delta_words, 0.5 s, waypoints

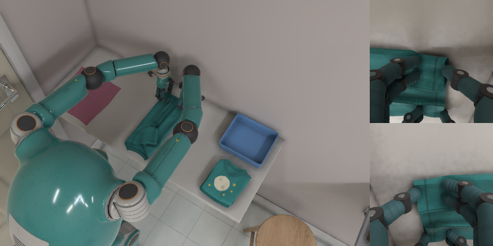R 13 1461 973, -9 100 1, -53 -4 -85, 30, tips 0 -24 145, 12 23 146, -12 23 147. L -79 1461 1023, 6 99 -9, 52 4 85, 30, tips 0 24 145, 12 -23 146, -12 -23 146. Base. Camera 2280, 0 86 51, 100 -1 0

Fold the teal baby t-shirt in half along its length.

R left 3 down 3 near 5 tipaway 0 close 12t500507501i500494501m500492500 L left 3 down 2 near 6 tipaway 0 close 13t500493500i500507500m500508500 B500500500
